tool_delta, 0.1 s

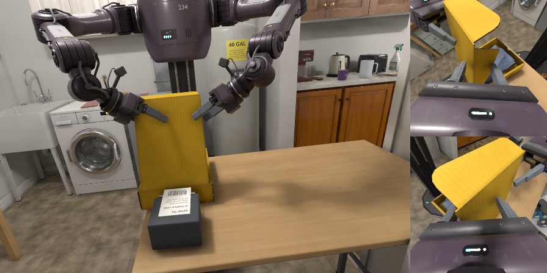R -171 187 672, 65 60 46, 72 -29 -63, 83. L -25 186 674, -79 57 20, 44 33 83, 57. Base. Camera 436, -3 35 94, 100 8 0

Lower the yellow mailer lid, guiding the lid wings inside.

R500500501500500500499 L502498504501500499497 B500500500
